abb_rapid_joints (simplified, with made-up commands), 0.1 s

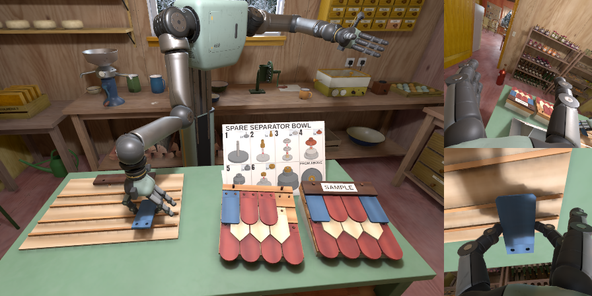R joints 17 6 71 89 -55 -105 -65, 351 -592 74, 4 -1 -100, 67 74 2, 52, tips 0 -35 144, 23 90 139, 0 34 146, -23 90 139. L joints 51 86 -54 123 -2 -5 -166, 626 263 542, 84 -54 -7, -50 -81 30, 126, tips 0 76 145, 23 -74 147, 0 -74 147, -23 -74 147. Torso joints 897. Base. Camera 902 -771 654, -60 59 -54, 70 72 0
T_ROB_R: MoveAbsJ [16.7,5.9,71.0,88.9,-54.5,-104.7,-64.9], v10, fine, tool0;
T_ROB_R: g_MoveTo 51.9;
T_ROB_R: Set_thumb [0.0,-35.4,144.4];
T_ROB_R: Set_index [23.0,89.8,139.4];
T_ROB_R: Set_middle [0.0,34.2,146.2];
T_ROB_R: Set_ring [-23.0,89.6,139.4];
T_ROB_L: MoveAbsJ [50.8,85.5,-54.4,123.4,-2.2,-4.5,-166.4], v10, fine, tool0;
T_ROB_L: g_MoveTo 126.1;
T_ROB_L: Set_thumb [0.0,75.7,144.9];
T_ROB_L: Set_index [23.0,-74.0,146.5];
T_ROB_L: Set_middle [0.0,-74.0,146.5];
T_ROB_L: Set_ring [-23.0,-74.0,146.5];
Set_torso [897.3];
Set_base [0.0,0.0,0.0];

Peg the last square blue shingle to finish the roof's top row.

T_ROB_R: MoveAbsJ [18.8,3.5,67.3,92.9,-47.6,-106.9,-53.3], v300, fine, tool0;
T_ROB_R: g_MoveTo 36.7;
T_ROB_R: Set_thumb [0.0,-9.3,137.4];
T_ROB_R: Set_index [23.0,86.7,141.5];
T_ROB_R: Set_middle [0.0,-4.8,132.2];
T_ROB_R: Set_ring [-23.0,85.6,142.4];
T_ROB_L: Set_index [23.0,-74.1,146.5];
T_ROB_L: Set_middle [0.0,-74.1,146.5];
T_ROB_L: Set_ring [-23.0,-74.1,146.5];
Set_base [0.0,0.2,0.0];
